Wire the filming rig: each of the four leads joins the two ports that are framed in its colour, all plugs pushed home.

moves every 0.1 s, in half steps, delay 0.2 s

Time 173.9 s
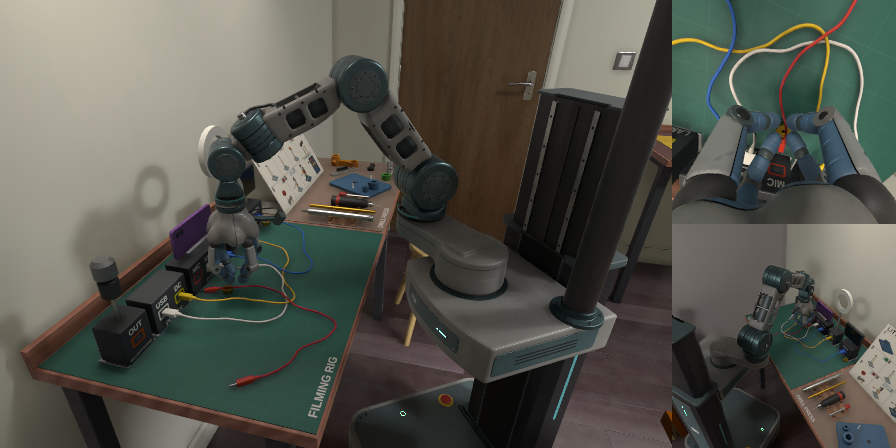C527 R448628437498600500441498420014t500482656i514500655m500515655r484500654e511530454

R506522503502490498500
R502524502
R502524500
R502522500t500505500i495500500m500495500r504500500
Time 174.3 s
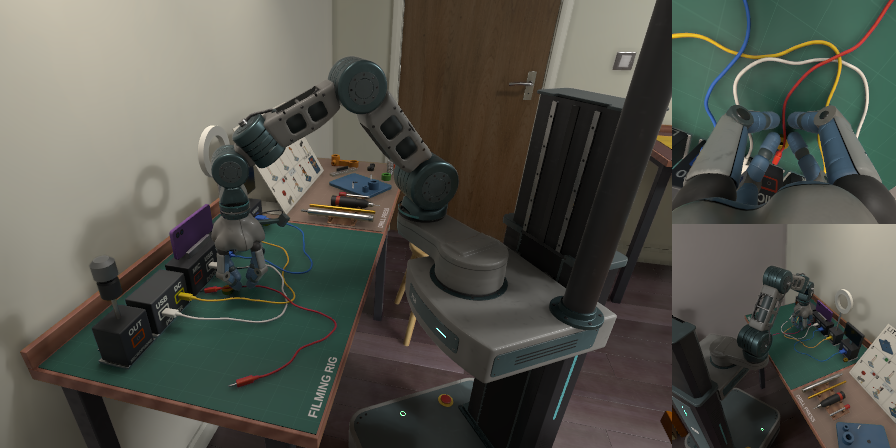C527 R450632437500600500448500414022t500479657i521500658m500520657r480500657e510531453

R500516500
R498508500t500505500i494500500m500495500r505500500
Rt500505500i494500500m500495500r505500500
R500498500t500505500i494500500m500495500r505500500
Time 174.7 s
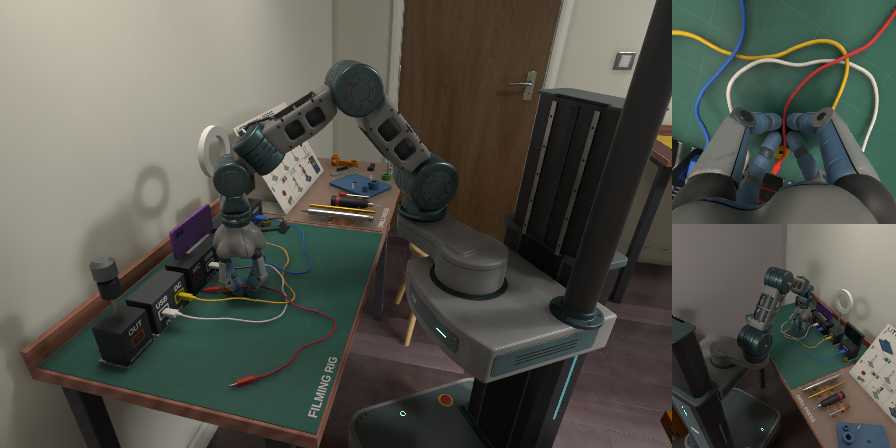C527 R450635437500600500448500415013t500484657i517500658m500516658r483500657e509532453

Rt500505500i494500499m500494500r505500500
Rt500506500i493500499m500494500r505500500
Rt500507499i492500499m500493499r506500500
Rt500502498m500492498r507500499
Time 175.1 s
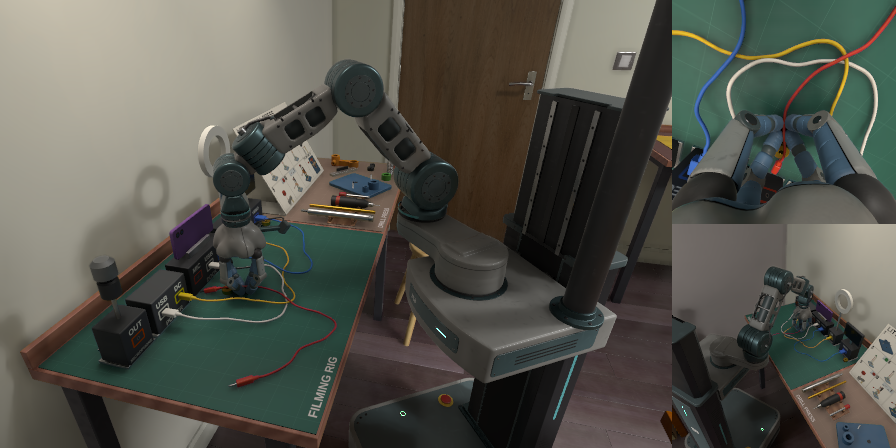C527 R450635437500600500448500415007t500487659i514500659m500513659r486500658e509532453

Rt500501498i495500498m500496498r508500499
Rt500507497i492500496m500493496r506500497
Rt500511496i486500493m500487493r512500493
Rt500515494i481500490m500481490r517500490
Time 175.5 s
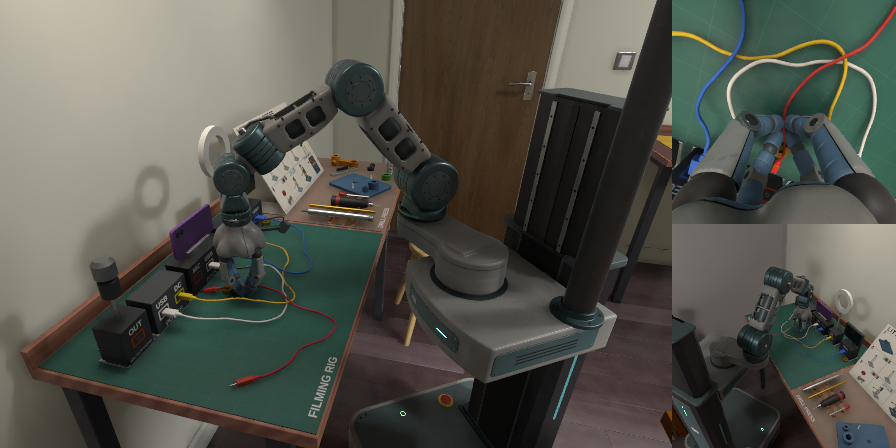C527 R450635437500600500448500415007t500486659i513500660m500512660r488500660e509532453

Rt500515493i479500488m500480489r519500489
hold
Rt500513493
R498498500
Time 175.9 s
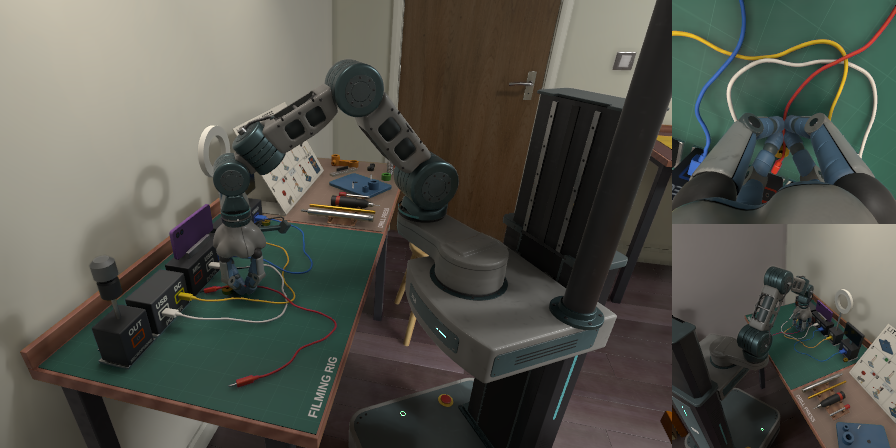C527 R450635437500600500448500415002t500490659i512500659m500510659r489500659e509532453

R498484502e511500505
R500468502500502500500
R502456504500504500500
R502450504500504500500
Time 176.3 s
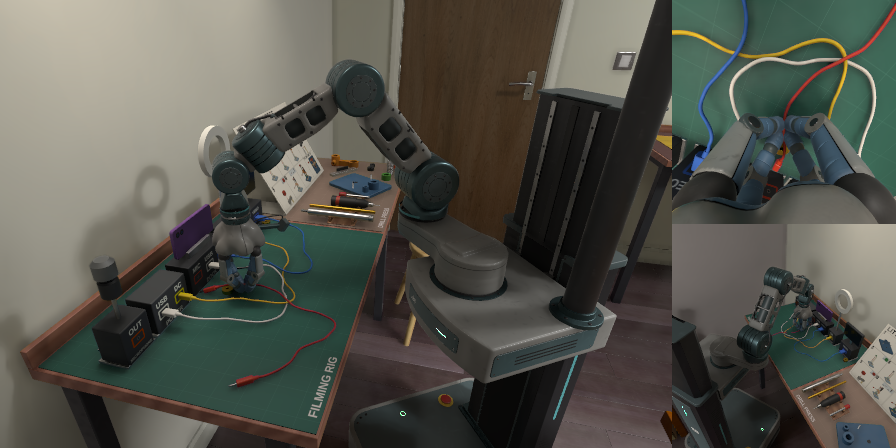C527 R450632438500600500447500415002t500490659i512500659m500510659r489500659e511531454

R505448506500504500500
R509450507500504500500
R509458507500504500500
R509470505
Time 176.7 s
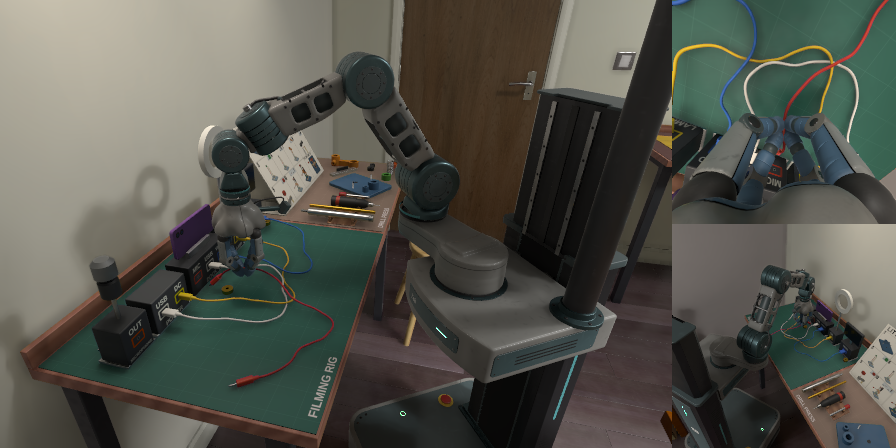C527 R451621439499600500445500417002t500490659i512500659m500510659r489500659e515527455

hold
hold
hold
hold
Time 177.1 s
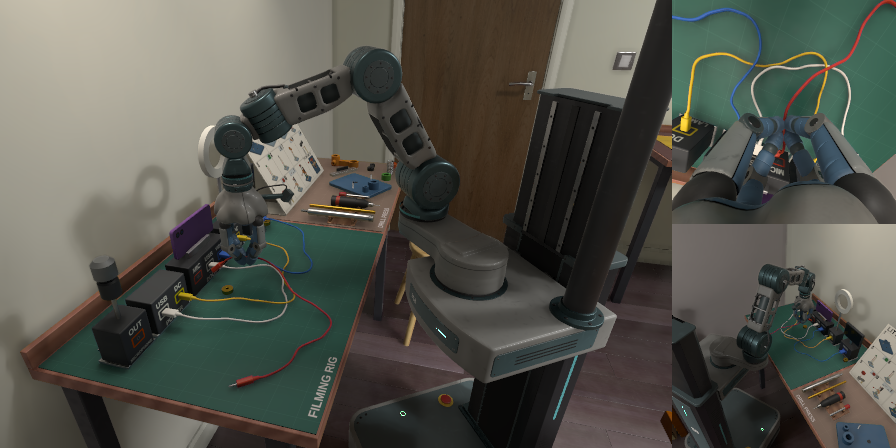C527 R452617439500600500444500417002t500490659i512500659m500510659r489500659e517526456

hold
R510504503
R525508507
R539514510500498500500
R543520511500496500500
